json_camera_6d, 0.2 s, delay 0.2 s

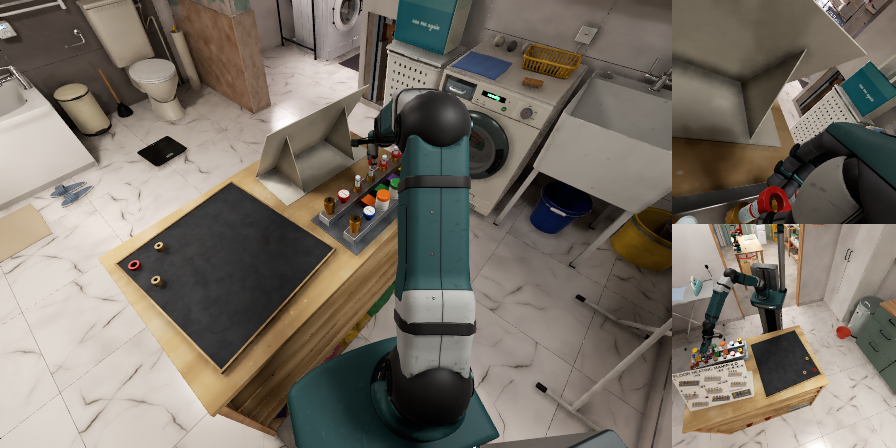R 119 -208 981, 0 62 79, 1 -79 62, 23, tips 15 25 125, 24 62 126, 6 64 125. Base. Head -18 52. Camera 778, 0 -62 -79
{"arm": {"position": [0.119, -0.208, 0.981], "rotation": [-1.000, -0.008, 0.007, 0.010, -0.787, 0.617], "gripper": 0.023, "thumb": [0.015, 0.025, 0.125], "index": [0.024, 0.062, 0.126], "middle": [0.006, 0.064, 0.125]}, "base": [0.000, 0.000, 0.000], "head": [-0.317, 0.904]}

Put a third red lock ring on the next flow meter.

{"arm": {"position": [0.117, -0.204, 0.987], "rotation": [-1.000, -0.008, 0.007, 0.010, -0.787, 0.617], "gripper": 0.008, "thumb": [0.017, 0.043, 0.120], "index": [0.022, 0.052, 0.123], "middle": [0.006, 0.057, 0.122]}, "base": [0.000, 0.000, 0.000], "head": [-0.316, 0.905]}
